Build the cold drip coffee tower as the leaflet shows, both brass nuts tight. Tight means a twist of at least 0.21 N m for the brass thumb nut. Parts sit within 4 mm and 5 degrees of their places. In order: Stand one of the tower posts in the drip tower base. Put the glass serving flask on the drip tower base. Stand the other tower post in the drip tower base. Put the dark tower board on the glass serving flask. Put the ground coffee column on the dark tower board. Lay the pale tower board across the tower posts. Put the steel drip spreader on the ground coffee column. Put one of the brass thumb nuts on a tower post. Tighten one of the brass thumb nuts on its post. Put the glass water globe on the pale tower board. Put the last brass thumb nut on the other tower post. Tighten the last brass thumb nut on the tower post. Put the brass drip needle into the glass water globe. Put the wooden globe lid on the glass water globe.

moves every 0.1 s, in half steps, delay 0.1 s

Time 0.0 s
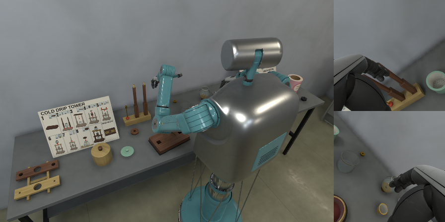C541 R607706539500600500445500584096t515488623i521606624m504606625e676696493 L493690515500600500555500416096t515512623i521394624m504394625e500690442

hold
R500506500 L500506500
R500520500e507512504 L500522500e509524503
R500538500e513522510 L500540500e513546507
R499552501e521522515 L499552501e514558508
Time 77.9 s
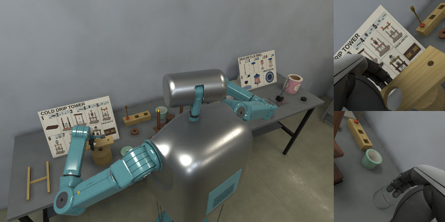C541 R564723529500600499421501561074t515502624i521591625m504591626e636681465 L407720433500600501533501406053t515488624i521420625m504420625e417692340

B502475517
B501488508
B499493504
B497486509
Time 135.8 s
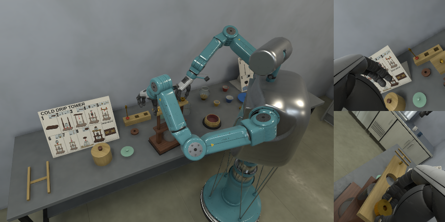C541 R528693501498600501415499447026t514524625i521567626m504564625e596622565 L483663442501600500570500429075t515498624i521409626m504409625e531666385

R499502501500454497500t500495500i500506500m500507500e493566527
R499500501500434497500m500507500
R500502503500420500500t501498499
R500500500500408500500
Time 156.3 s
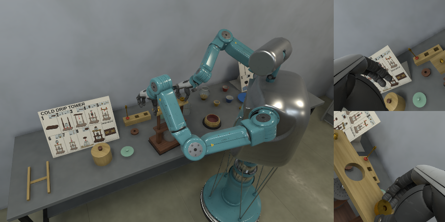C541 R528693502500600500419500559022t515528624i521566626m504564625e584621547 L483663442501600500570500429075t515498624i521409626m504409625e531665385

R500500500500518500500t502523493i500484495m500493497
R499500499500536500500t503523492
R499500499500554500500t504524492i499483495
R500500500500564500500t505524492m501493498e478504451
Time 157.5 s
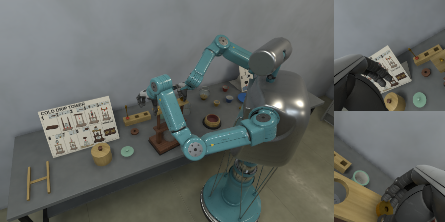C541 R528693502500600500471500596021t511528624i522563625m504564625e577624533 L483663442501600500570500429075t515498624i521409626m504409625e531665385

Rt509523493i498487496m500492497
Rt502507499i499496499m500498499
R500500500500500500500t499499500i500501500m500501500
Rt500499500m500501500
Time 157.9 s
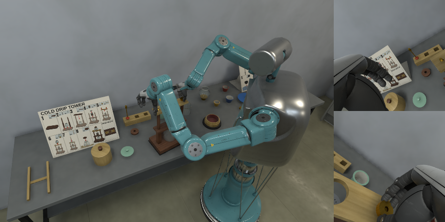C541 R528693502500600500471500596023t510527624i522564625m504565625e577624533 L483663442501600500570500429075t515498624i521409626m504409625e531665385

Rt500499500i500502500m500502500
Rt501498500i500502500m500502500
Rt502494500i500506500m500506500
Rt504488500i499514500m500511500
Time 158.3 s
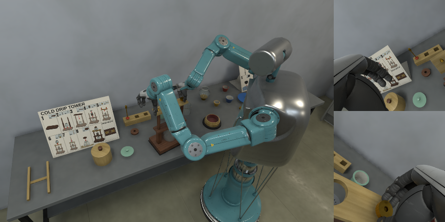C541 R528693502500600500471500596030t511524624i522568625m504569625e577624533 L483663442501600500570500429075t515498624i521409626m504409625e531665385

Rt503492500i499510500m500509500
Rt502496500i499505500
Rt501500500
Rt501503500m500499500
Rt501504500i500499500
Rt501508499i500496499m500498499
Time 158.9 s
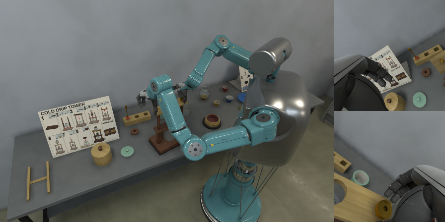C541 R528693502500600500471500596045t514517624i521578625m504577625e577624533 L483663442501600500570500429075t515498624i521409626m504409625e531665385

R500500500500498500500t501501500i500497500m500498500
Rt501504500i500497500
R501500501500492500500t500498500i500500501
R503500500500482500500t500498500
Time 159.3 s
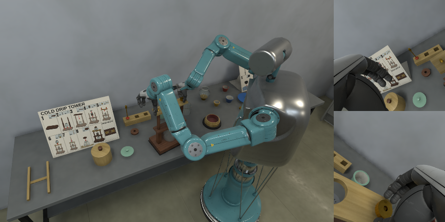C541 R528693502500600500470500595039t515521624i521574625m504575625e577624533 L483663442501600500570500429075t515498624i521409626m504409625e531665385

R503500500500466500500
R500500500500450500500e517486534
R500500500500442500500
R500500500500440500500
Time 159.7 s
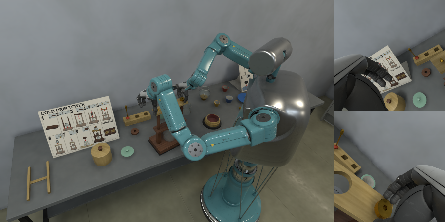C541 R528693502500600500444500583040t515520624i521575626m504575625e580621540 L483663442501600500570500429075t515498624i521409626m504409625e531665385

R500500500500454500500
R500500500500478500500
hold
hold
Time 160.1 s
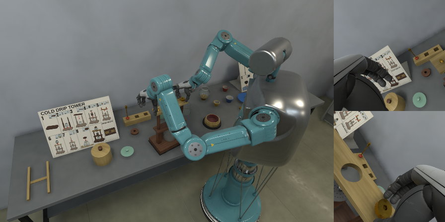C541 R528693502500600501425500566040t515520624i521575626m504575625e582621545 L483663442501600500570500429075t515498624i521409626m504409625e531665385

hold
Rt500503500i500495499m500497500
Rt500504500i500493499m500495500
Rt500504500i500494500m500495500
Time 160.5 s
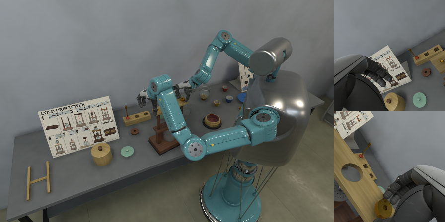C541 R528693502500600500425500566037t515521624i521572625m504573625e582621545 L483663442501600500570500429075t515498624i521409626m504409625e531665385

Rt500504500i500496500m500495500
Rt500503500i500496500m500495500
Rt500503500i500495500m500495500
Rt500504500i500501500m500495500
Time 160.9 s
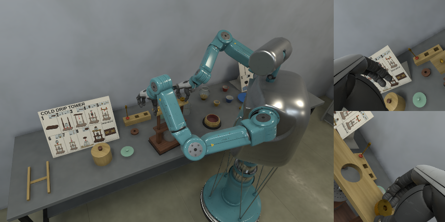C541 R528693502500600500425500566026t515525624i521566626m504566625e582621545 L483663442501600500570500429075t515498624i521409626m504409625e531665385

Rt500499500i500501500m500495500
Rm500495500
Rt500508499i500493499m500498499
Rt502521494i499486496m501496497
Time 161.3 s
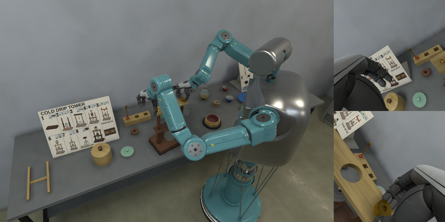C541 R528693502500600500425500566025t515525624i521566625m504562626e582621545 L483663442501600500570500429075t515498624i521409626m504409625e531665385

Rt502524493i499485496m501495497
R500500500500504500500m500494497
R500500500500516500500i500485495m500493497
R500500500500532500500
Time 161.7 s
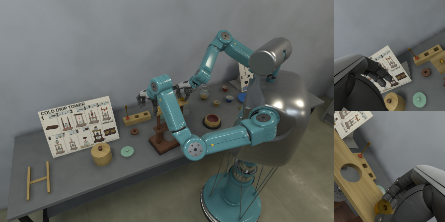C541 R529693502500600500428500569022t515528624i521565626m504563625e582621544 L483663442501600500570500429075t515498624i521409626m504409625e531665385

R500500500500546500500i499485495e484500462
R500498500500554500500
R500498500500558500500t506522493
R500500500500552500500t508525491i498484494m501492497
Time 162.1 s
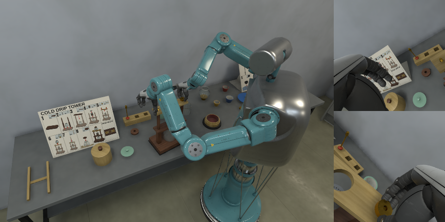C541 R528693502500600500458500591021t510528624i522564625m504562625e578622536 L483663442501600500570500429075t515498624i521409626m504409625e531665385

R501500499500532500500t511528490i498482494m501491497
Rt512530489i498480493m500490497
Rt513530489m500490496
hold
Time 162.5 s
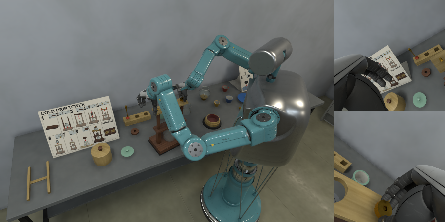C541 R529693502500600500470500596020t509528624i521564625m504562625e577624533 L483663442501600500570500429075t515498624i521409626m504409625e531665385

Rt513529490i499481493
Rt507515496i499491497m500496498
Rt499500500i499500500m500500501
Rt500499500i499501500m500501500
Rt500499500i500502500m500502500
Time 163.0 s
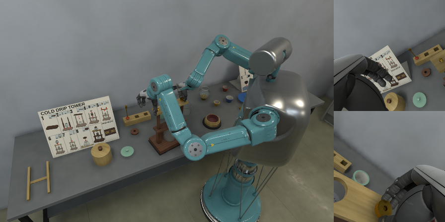C541 R529693502500600500470500595023t508527624i521565625m504563625e577624533 L483663442501600500570500429075t515498624i521409626m504409625e531665385

Rt501499500i500502500m500502500
R499500501t501497500i500503500m500503500
Rt504491500i500509500m500510500
Rt505490500i500511500m500512500
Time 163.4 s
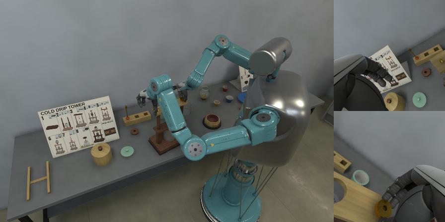C541 R528693502500600500471500596028t509524624i521569626m504566625e577624533 L483663442501600500570500429075t515498624i521409626m504409625e531665385

Rt505494500i500507500
hold
hold
R500472500t501498501i500502500m501503500
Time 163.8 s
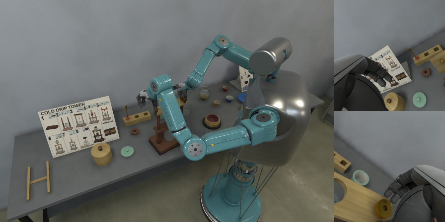C541 R528693502500600500471500596046t514517624i521577626m504577625e577624533 L483663442501600500570500429075t515498624i521409626m504409625e531665385

R503448506t501492501i500507500m501508500
R517456531500502500500t501487500i500513500m500513500e523468525
R531484559t501487500i500513500m500513500
R541514580500504500500
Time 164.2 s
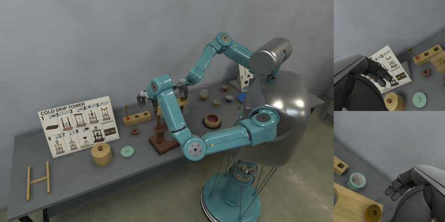C541 R531686506500600500471500596066t515507625i521587626m504587626e581618539 L483663441501600500570500429075t515498624i521409626m504409625e531665385

R546532590
R549542593500504497500
R550544592e544508575
R550544592501504499500
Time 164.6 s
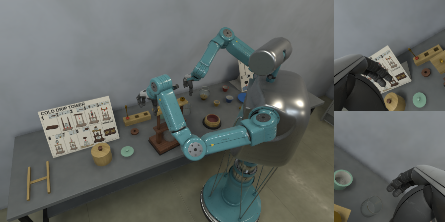C541 R540692524500600500474500596078t515501625i521593626m504593625e590620556 L483663442501600500570500429075t515498624i521409626m504409625e531665385

R549542593
R549542593500504500500
R549542593
R547542592500504500500
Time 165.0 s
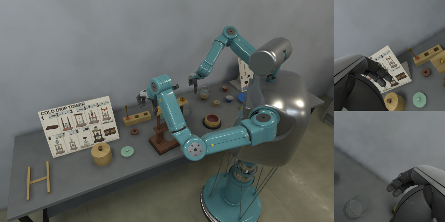C541 R551701544500600500476500597078t515500625i521593626m504593625e602625571 L483663442501600500570500429075t515498624i521409626m504409625e531665385

R549542590e572544563
R547542592501504499500e580562565
R549544593e588566559
R549542593500504500500e596566550
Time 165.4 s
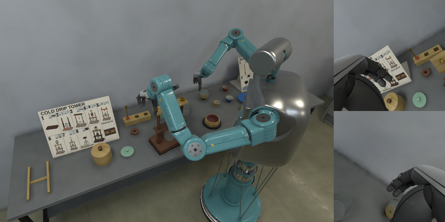C541 R560710563501600500478500598078t515500625i521593626m504593625e619636585 L483663442501600500570500429075t515498624i521409626m504409625e531665385

R550542592e596564539
R549542593501504501500e596558525
R549542593e592552515
R549542593501504501500e586542507
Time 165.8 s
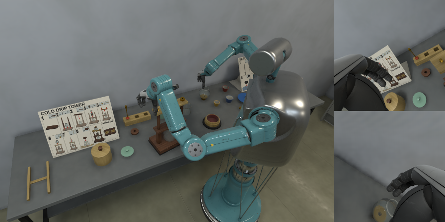C541 R571719582500600500480500598078t515500625i521593626m504593625e639648591 L483663442501600500570500429075t515498624i521409626m504409625e531666385

R547542592
R546546587500504500500
R543550579
R530550555
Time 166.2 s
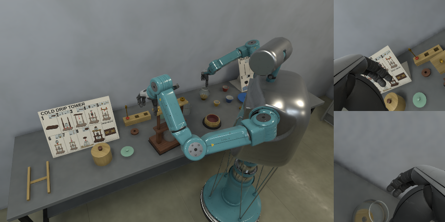C541 R581728601501600499483501598078t515500625i521593626m504593625e653654591 L483663442500600500570500429075t515498624i521409626m504409625e531665385

R516542530
R506526511
hold
hold
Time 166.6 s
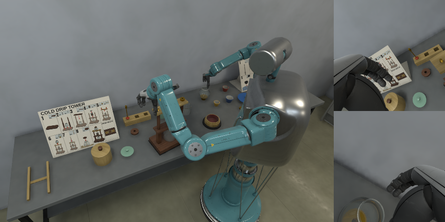C541 R584736607501600500483501598078t515500625i521593626m504593625e654655590 L483663442501600500570500429075t515498624i521409626m504409625e531665385

hold
R497518500501502501500
R496536499
R496544499
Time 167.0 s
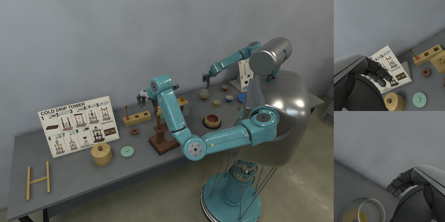C541 R584737607500600500483500599078t515500625i521593626m504593625e653655591 L483663442500600500570500429075t515498624i521409626m504409625e531665385

R497540500
R499534501e486514500
R500528500e492514500
R500518500e497508500
